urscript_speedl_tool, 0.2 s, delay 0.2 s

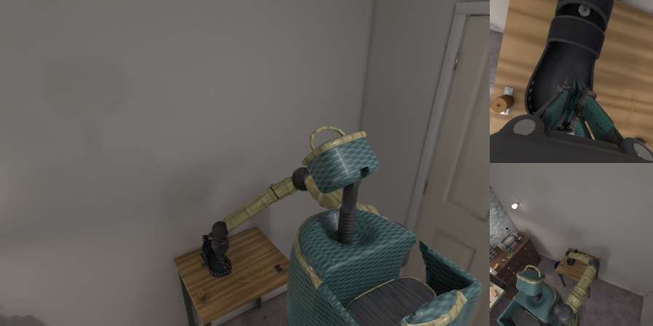R -198 1195 1255, -11 97 20, 89 0 47, 1. Camera 1313, -2 45 89, 100 5 0

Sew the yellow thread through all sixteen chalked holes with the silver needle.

speedl(in_tool([0.000, -0.004, 0.002, 0.00, -0.01, -0.02]), a=5)
rq_move(255)
